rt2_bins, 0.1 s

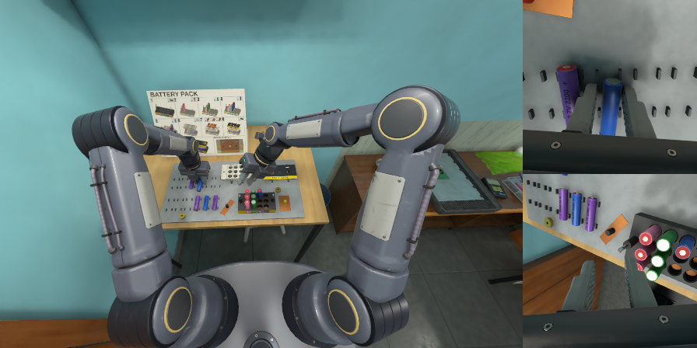R 434 45 161, -11 50 -86, 25 -82 -51, 30. L 534 251 21, 0 0 -100, -10 -100 0, 26. Base. Camera 47 -1 742, 58 -2 -81, -3 -100 0

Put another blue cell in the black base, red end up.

0 128 128 128 128 128 128 187 128 127 128 128 128 128 255 128 128 128
